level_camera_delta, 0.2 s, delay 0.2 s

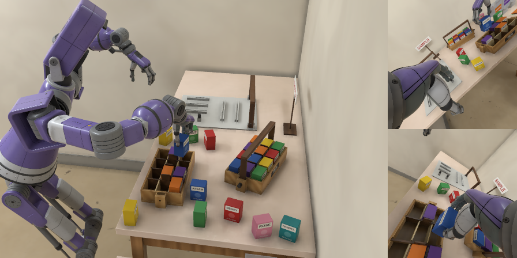R -47 888 1358, -1 100 -1, 40 1 92, 52, tips 15 12 125, 24 79 125, 7 79 126, -10 43 55. L -243 841 1780, 0 100 0, -94 0 35, 74, tips 15 -2 124, 23 -91 125, 6 -91 125, -10 -40 66. Base. Camera 1064, 0 53 85, 100 0 0

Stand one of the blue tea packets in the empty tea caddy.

R513536549500472500485t501520497i499490499m500489498r500500501 L500500500500500500501t500500500i500500500m500499500r500500500 B500500500
